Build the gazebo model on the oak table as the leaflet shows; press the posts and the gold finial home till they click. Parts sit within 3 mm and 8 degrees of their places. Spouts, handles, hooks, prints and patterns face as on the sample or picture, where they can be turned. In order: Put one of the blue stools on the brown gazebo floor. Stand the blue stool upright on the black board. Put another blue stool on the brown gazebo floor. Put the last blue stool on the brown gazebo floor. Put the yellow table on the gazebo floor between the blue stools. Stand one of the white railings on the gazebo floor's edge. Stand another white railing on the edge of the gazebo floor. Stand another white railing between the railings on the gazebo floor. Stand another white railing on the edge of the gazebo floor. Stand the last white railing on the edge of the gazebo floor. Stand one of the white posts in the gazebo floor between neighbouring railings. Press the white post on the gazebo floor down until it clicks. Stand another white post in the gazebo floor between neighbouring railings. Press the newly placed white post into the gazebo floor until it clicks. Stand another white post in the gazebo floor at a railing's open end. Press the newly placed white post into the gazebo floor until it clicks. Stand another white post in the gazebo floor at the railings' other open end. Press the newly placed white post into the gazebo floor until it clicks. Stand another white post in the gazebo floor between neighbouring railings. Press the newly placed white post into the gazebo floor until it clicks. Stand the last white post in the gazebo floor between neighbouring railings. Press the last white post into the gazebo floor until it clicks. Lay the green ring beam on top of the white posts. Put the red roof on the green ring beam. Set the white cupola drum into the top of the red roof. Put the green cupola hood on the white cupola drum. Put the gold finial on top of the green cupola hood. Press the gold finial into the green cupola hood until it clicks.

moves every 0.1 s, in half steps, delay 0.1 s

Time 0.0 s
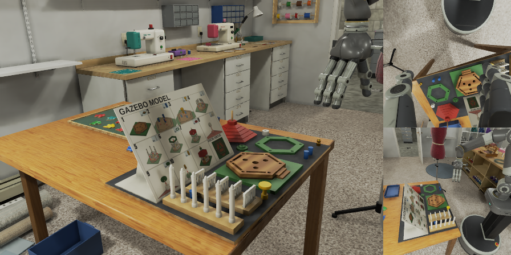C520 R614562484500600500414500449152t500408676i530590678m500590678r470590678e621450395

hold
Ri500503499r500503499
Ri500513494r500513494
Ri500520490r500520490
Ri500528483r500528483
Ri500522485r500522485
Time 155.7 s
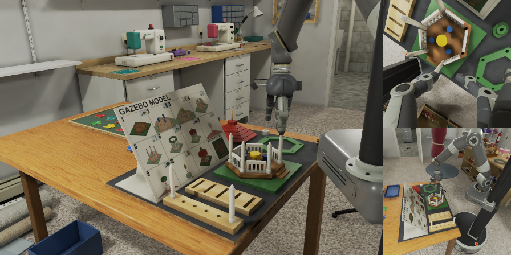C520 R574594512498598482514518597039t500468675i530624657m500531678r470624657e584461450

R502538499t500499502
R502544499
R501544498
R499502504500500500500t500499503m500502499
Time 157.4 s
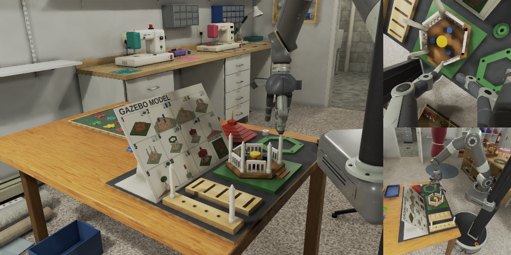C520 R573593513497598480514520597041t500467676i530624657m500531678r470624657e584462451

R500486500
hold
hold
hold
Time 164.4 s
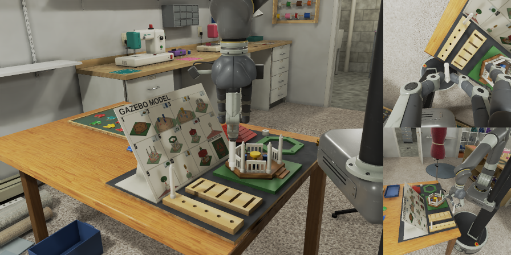C520 R525567434499600500514500599008t500484675i530596675m500515678r470600675e608447414

R521500606
R523506606
R523506606
R525506605
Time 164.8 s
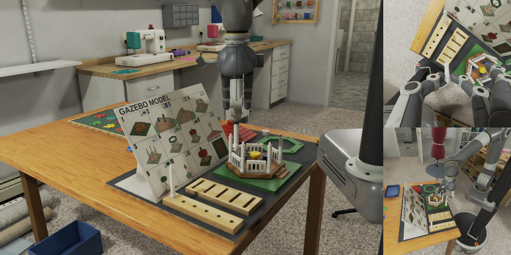C520 R530565460500600500514500599008t500484675i530596675m500515678r470600675e605447417

R523504606
R523504604e458510520
R523506604504500499500
R523506604
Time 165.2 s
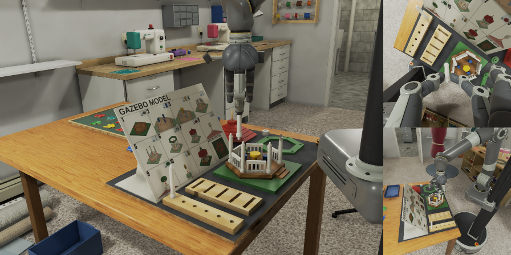C520 R536566483500600500514500599008t500484675i530596675m500515678r470600675e596449422

R523506606
R523510606
R521518600
R521540590
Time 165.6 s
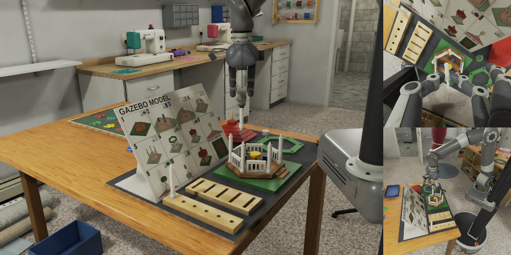C520 R541568507500600501514499599008t500484675i530596675m500515678r470600675e586454431

R517562576502502501500
R510576551
R504580524
R502562506
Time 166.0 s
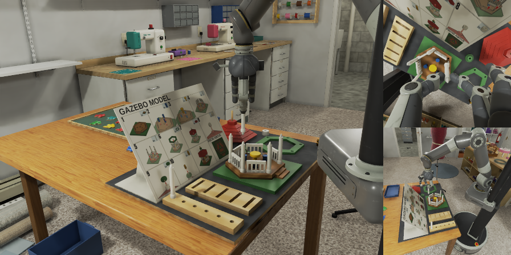C520 R544580524500600501515499599008t500484675i530596675m500515678r470600675e577462444

R500538500
R499516498
hold
hold
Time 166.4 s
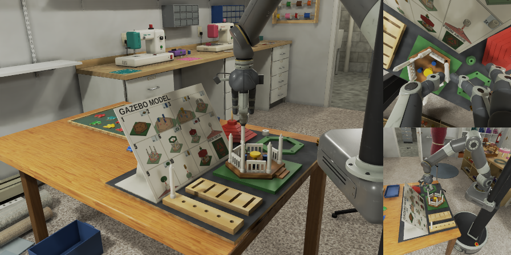C520 R545590525500600501515499599008t500484675i530596675m500515678r470600675e574465448

R499510498502500499500
R499522498
R499530498e482512503
R500532500502500499500e482514503
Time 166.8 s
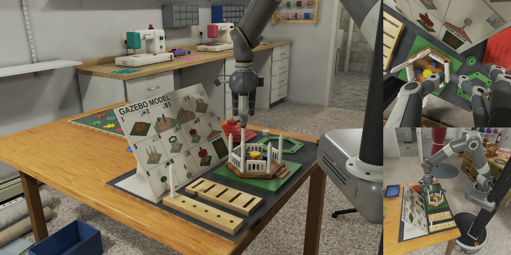C520 R545592525500600502515498599008t500484675i530596675m500515678r470600675e573466448

R499526498
R500520500
R500516500
R500512500
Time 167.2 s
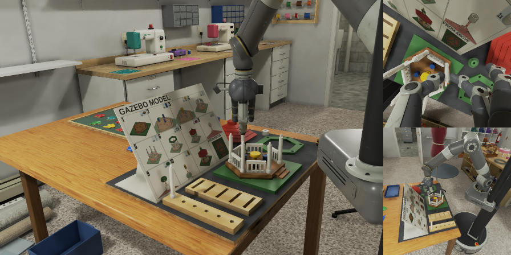C520 R544598524501600503515497599008t500484675i530596675m500515678r470600675e570468449

R500506500
R502502499
hold
hold
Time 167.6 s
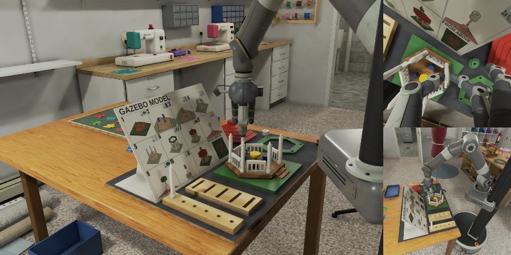C520 R544600525501600503515497599008t500484675i530596675m500515678r470600675e570469450

Rt500505498i500499501m500491497
Rt500502499m500497499
Rt500499500i500500499m500501500
Rt500498500i500500499m500502500
Rt500497500m500503500
R500500500t500495500i500501500m500504500
Rt500487500i500511495m500512500r500512492
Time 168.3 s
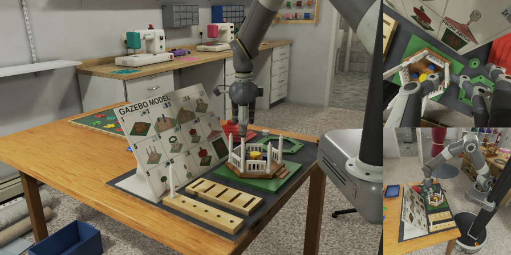C520 R545600524501600503515497599013t500482675i530595675m500518678r470600675e570469450

Rt500487500i500520490m500512500r500518488
Ri500523486r500519487
Ri500517488r500514490
Ri500510492r500508493
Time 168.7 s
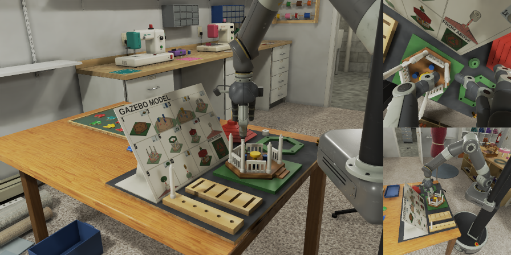C520 R544600525501600503515497599036t500470676i530613666m500529678r470615665e570469450

Ri500506495r500505496
R500498500
R500488500496500501500
R501476502490500501500i500501499
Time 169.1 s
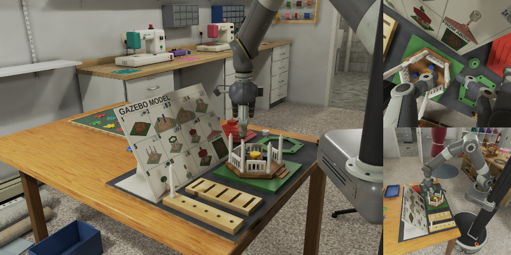C520 R544600525501600503515497599040t500468676i530624658m500531678r470624657e570469450

R501464504484500502500
R500456508478500504500
R505468526480500503500
R507490542484500502500
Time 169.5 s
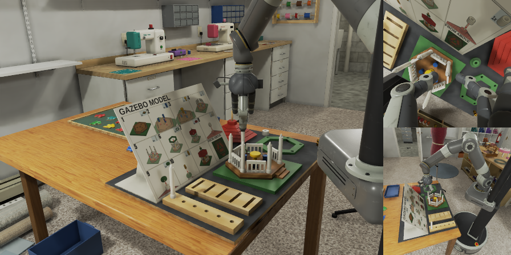C520 R544592525499600492515508599040t500468676i530624657m500531678r470624657e572469453

R505506540488500501500
R505510532494500502500
R502514516
R502520506
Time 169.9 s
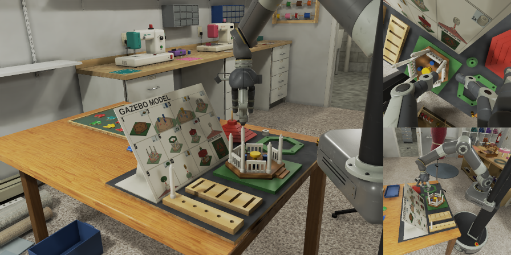C520 R546592533498599483515517597040t500468676i530624657m500531678r470624657e572475462

R500526500500500500500
R502530499
R502540499t500499501
R502546499t500499502
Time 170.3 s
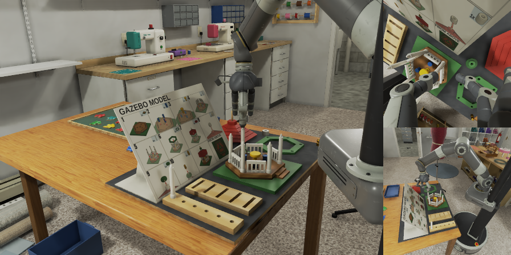C520 R546595534497598482514518597039t500468674i530624657m500531678r470624657e572477465

R501546498
Rt500500503
R501544498t500500504
hold
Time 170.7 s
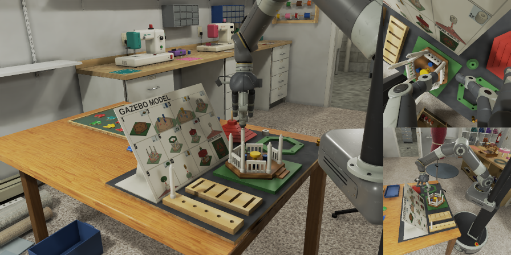C520 R546595534496598480515521597040t500467674i530624657m500531678r470624657e572478467

R501542498t500500505
R501532496
R501516496
R500488494
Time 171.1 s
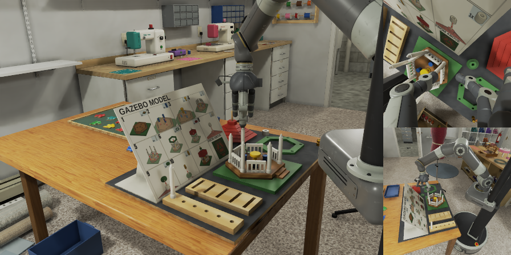C520 R546595534496598479515521597040t500467676i530624657m500531678r470624657e572478467

R495458491t500505501m500496500
R481444476t500508499m500495500
R467452457506504498500t500507498m500495500
R450478439506506498500t500505498m500495500
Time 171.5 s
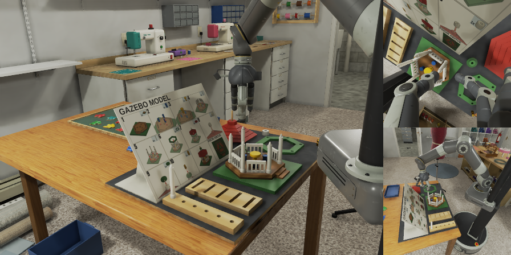C520 R544587531497598482515518597034t500471678i530624657m500528678r470624657e574473461

R438496426506506498500t500505498i500500501m500496499e481474439
R434504419506506498500t500510497i500495505m500488496r500497502
R431504417506506498500t500500499i500499500m500499500r500500499
R434504419506506498500t500498500r500501499
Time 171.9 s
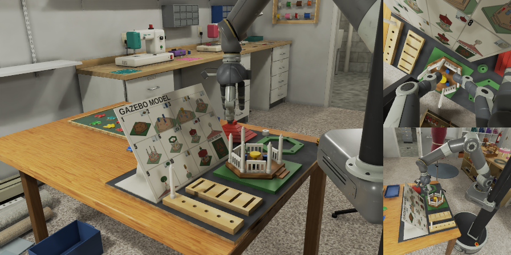C520 R531585516497599487520513597020t500478675i530624657m500521677r470623658e571467448

R434504419506506498500t500496501i500504496
R433504417504506499500i500503497
R434504419504506499500i500503497
R432504419506506498500i500503497
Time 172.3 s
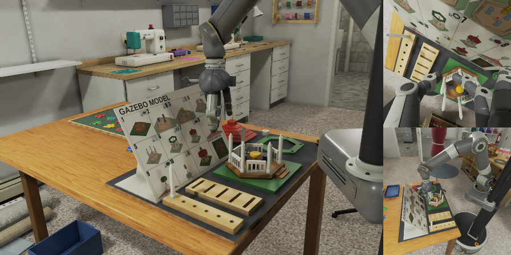C520 R516586498498600491525509597023t500476675i530620661m500522678r470625657e568464436

R434506419506506498500i500503497
R433506417504506499500i500506495
R434504419504506499500
R434504419504506501500i500505496e474510451
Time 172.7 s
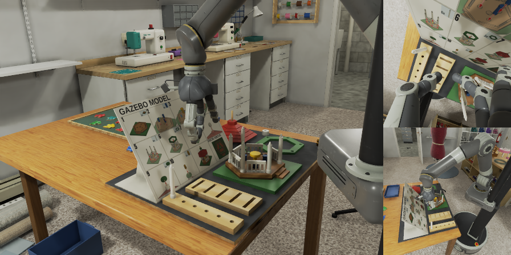C520 R501587479499600495530505595023t500476676i530619662m500522678r470625657e563465426

R437506422504506501500i500503497
R447510436504504499500
R460514453504504499500
R478520473
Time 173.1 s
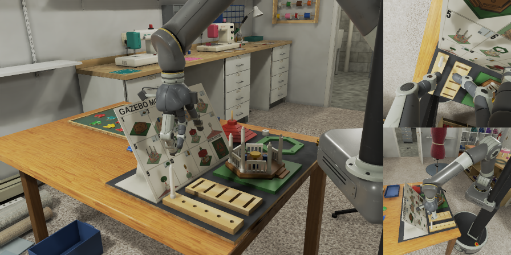C520 R488588463500600499534501594023t500476676i530624658m500522678r470625657e558467417

R493522490
R500516500
hold
hold
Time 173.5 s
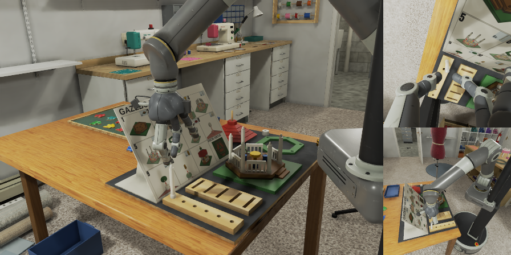C520 R484592459500600500535500594023t500476676i530625657m500522678r470625657e555470415

hold
R500508500
R500518500
R500526500
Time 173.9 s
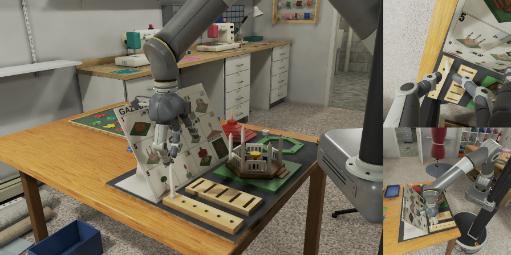C520 R484593459500600500535500594023t500476676i530625657m500522678r470625657e555470415

R502530499
R502530499
R500528500
R500522500
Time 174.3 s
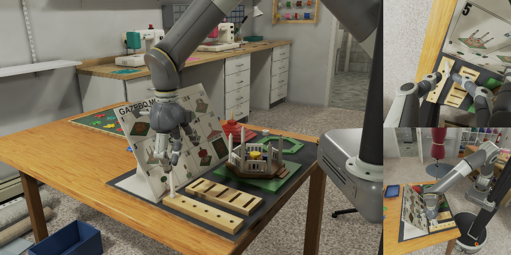C520 R485599459500600500535500594023t500476676i530625657m500522678r470625657e552472416

R500518500
R500510500
hold
hold
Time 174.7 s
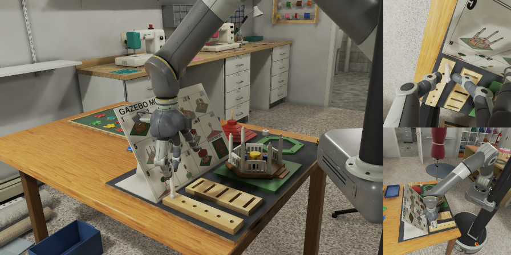C520 R484603459500600500535500594023t500476676i530625657m500522678r470625657e550474416

Rt500503500m500497500
Rt500504500m500496500
Rt500504500m500496500
Rt500504500m500496500
Rt500504500m500496500
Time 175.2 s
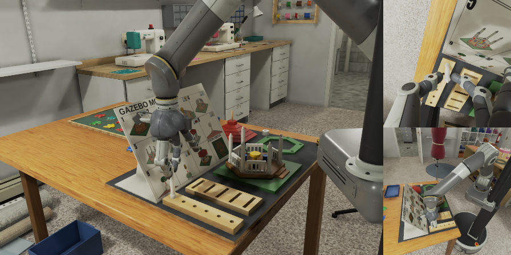C520 R484603459500600500535500594018t500478676i530625657m500520678r470625657e550474416

Rt500504500m500496500
Rt500504500m500496500
Rt500499500m500499500
Rt500502499i500498502m500495498r500498502
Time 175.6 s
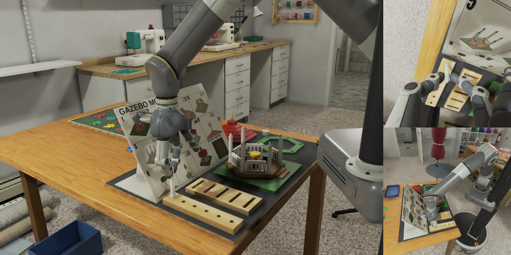C520 R484603459500600500535500594010t500483676i530625657m500516678r470625657e550474416

Rt500505498i500493506m500491496r500493506
Rt500507497i500493506m500489495r500493506
Ri500492506m500490496r500492506
Rt500507497i500492506r500492506
